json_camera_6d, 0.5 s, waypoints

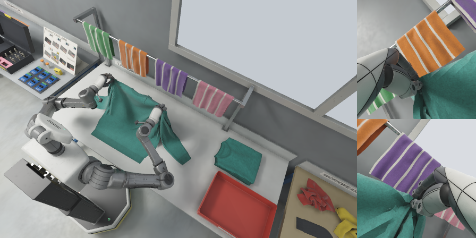R -116 -72 1344, 36 -26 90, 39 -83 -40, 0, tips 19 50 132, 25 60 135, 7 59 135, -12 54 132. L -491 -288 1432, 36 -26 90, -38 83 40, 0, tips 19 -50 131, 19 -63 134, 6 -58 133, -12 -57 132. Base. Camera 1461, 11 -53 -84
{"right": {"position": [-0.116, -0.072, 1.344], "rotation": [-0.850, -0.489, 0.198, 0.387, -0.833, -0.395], "gripper": 0.000, "thumb": [0.019, 0.050, 0.132], "index": [0.025, 0.060, 0.135], "middle": [0.007, 0.059, 0.135], "ring": [-0.012, 0.054, 0.132]}, "left": {"position": [-0.491, -0.288, 1.432], "rotation": [0.849, 0.487, -0.203, -0.384, 0.834, 0.395], "gripper": 0.000, "thumb": [0.019, -0.050, 0.131], "index": [0.019, -0.063, 0.134], "middle": [0.006, -0.058, 0.133], "ring": [-0.012, -0.057, 0.132]}, "base": [0.000, 0.000, 0.000]}

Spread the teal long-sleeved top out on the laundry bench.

{"right": {"position": [-0.118, -0.071, 1.340], "rotation": [-0.849, -0.489, 0.198, 0.387, -0.832, -0.397], "gripper": 0.000, "thumb": [0.023, 0.083, 0.112], "index": [0.021, 0.037, 0.124], "middle": [0.006, 0.047, 0.129], "ring": [-0.012, 0.055, 0.132]}, "left": {"position": [-0.492, -0.287, 1.428], "rotation": [0.850, 0.486, -0.203, -0.385, 0.836, 0.390], "gripper": 0.000, "thumb": [0.022, -0.080, 0.112], "index": [0.022, -0.040, 0.124], "middle": [0.006, -0.050, 0.129], "ring": [-0.012, -0.057, 0.132]}, "base": [-0.088, -0.002, 0.006]}
